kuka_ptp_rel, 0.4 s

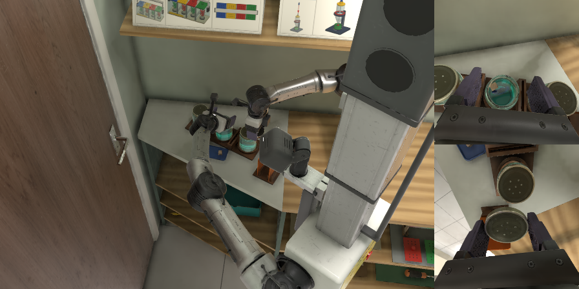R joints 120 50 -113 110 -73 84 42, 484 -256 162, 0 0 -100, 22 -97 0, 65. L joints 99 -13 -119 43 -5 33 -69, 643 -253 130, 12 -86 -50, -99 -14 0, 77. Torso joints 234. Base. Camera -157 672 1540, 41 -45 -79, -76 -64 -3

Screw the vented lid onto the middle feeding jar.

R: GRIP(54.8)
L: GRIP(84.3)
